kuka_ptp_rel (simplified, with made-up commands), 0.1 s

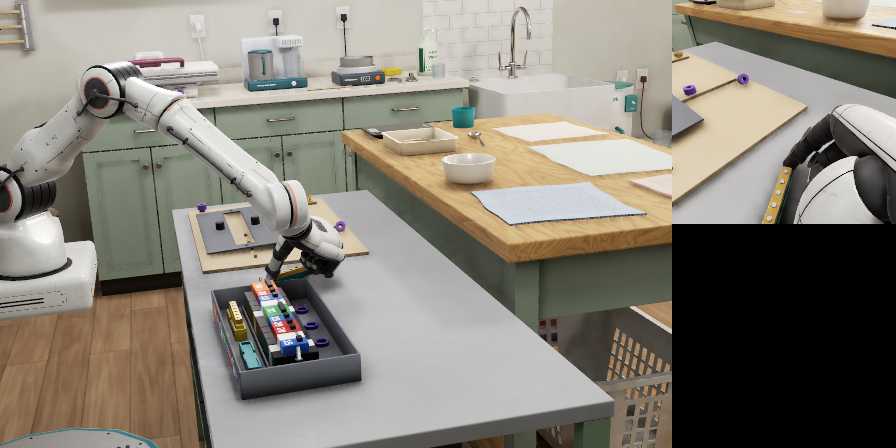R joints 38 47 79 24 89 -101, 614 -189 20, -25 52 -82, 90 43 0, 65, tips 23 7 178, 22 125 179, 9 62 101, -14 58 89, -30 56 81. Torso joints 405. Base. Camera 339 -1883 605, 20 94 -27, 97 -23 -5

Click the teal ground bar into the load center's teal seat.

PTP_REL {A1 0.07, A2 -0.56, A3 -0.21, A4 -0.46, A5 0.68, A6 0.29}
GRIP(49.1)
SET_thumb({thumb_x 0.5, thumb_y -2.3, thumb_z -0.2})
SET_index({index_x -0.2, index_y 2.7, index_z -0.2})
SET_middle({middle_x 0.0, middle_y -0.1, middle_z -1.1})
SET_ring({ring_x 0.0, ring_y 0.1, ring_z -1.5})
SET_little({little_x 0.2, little_y 0.5, little_z -1.3})
